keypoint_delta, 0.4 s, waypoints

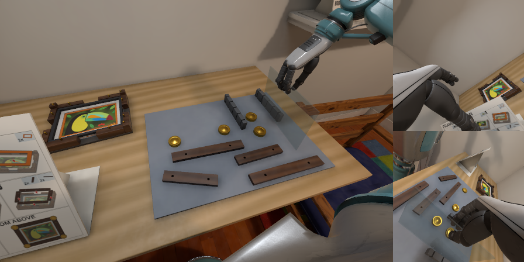R 284 281 419, 11 99 2, -97 11 -22, 10, tips 15 33 124, 24 58 125, 7 58 125. L -297 -24 77, -15 95 27, 44 31 -84, 96, tips 15 12 123, 21 -106 124, 4 -106 125. Base. Head -28 49. Camera 458, 0 75 66, 100 0 0

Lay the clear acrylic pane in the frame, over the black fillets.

R498500499491501499510499503t500507500i500492500m499492500 L499500500503500500501500500 B500500500
